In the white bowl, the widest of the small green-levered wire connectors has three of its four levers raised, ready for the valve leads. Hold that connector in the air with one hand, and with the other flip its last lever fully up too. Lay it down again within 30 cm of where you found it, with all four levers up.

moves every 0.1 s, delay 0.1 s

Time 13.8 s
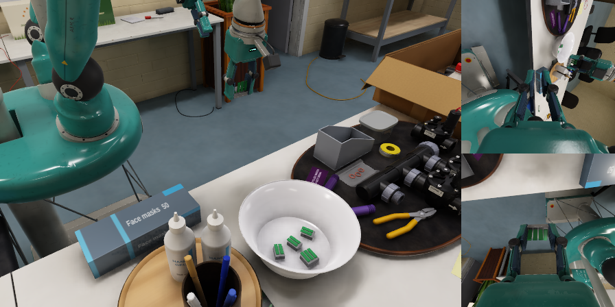C538 R502579421488597519414500448037e441502399 L483567473537568437535427442013e393505521

R490493554506501503500 L510503481489501493500
R490494553506502503500 L510504481489501493500
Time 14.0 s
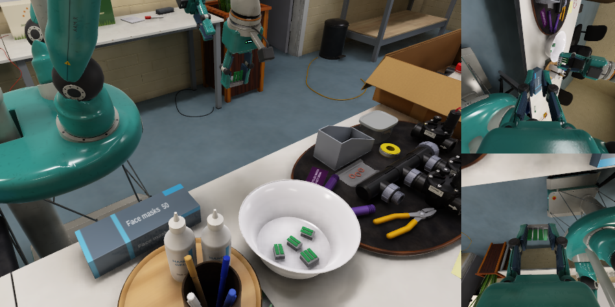C538 R500578432486596523414500449037e441501401 L485568469540561431531421448013e396506520

R492494548506501503500 L509505482491500494500
R493495542505501503500 L509506483492500495500
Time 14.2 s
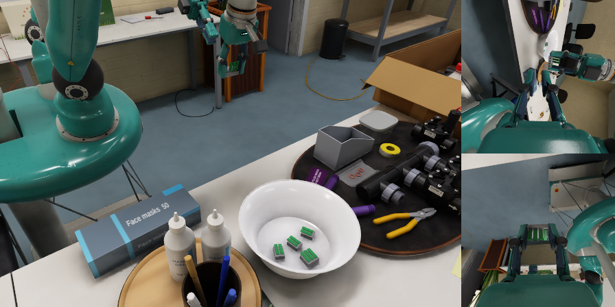C538 R499577440485595526414500450037e442501402 L487569467542556428528417452013e398507520

R494496533504501502500 L508505485494501496500
R496497524 L506505489
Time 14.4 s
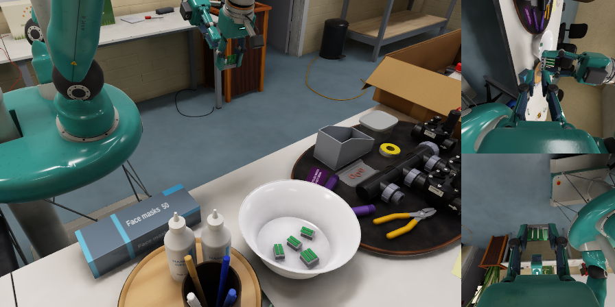C538 R497577447483595528413499450037e443502404 L489571463543551426526414456013e401509519

R497497515 L503502492499500499500
R498498508501500500500 L501501495
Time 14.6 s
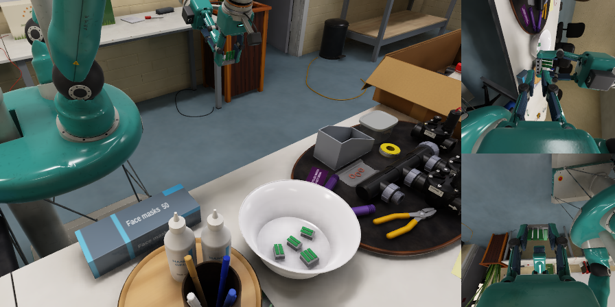C538 R497576451483594529413500450037e444502405 L490572461543550425525414456013e402510518

hold
hold
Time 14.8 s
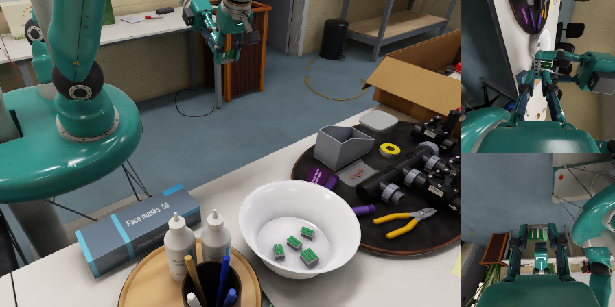C538 R497576452483594529413500450037e444502405 L490572461543550425525414456013e402510518

R500499500 L500499499
L502500497
